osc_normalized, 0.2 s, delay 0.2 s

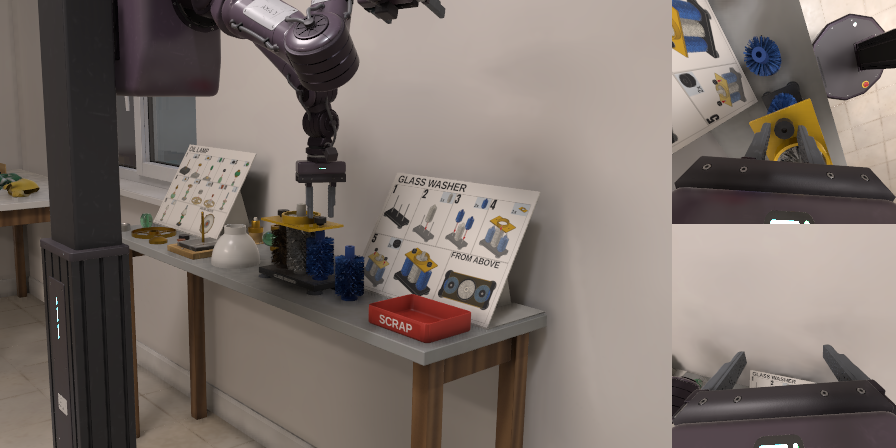R 474 -282 1358, 92 23 -32, 26 -96 5, 110. L 445 -22 923, 0 0 -100, -89 46 0, 38. Base. Camera -641 -1403 1221, 62 76 -18, 77 -63 1

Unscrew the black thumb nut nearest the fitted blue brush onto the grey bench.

[0.000, 0.000, 0.000, 0.000, 0.000, 0.000, -1.00, 0.000, 0.000, 0.000, 0.000, 0.000, 0.000, 0.32, 0.000, 0.000, 0.000]
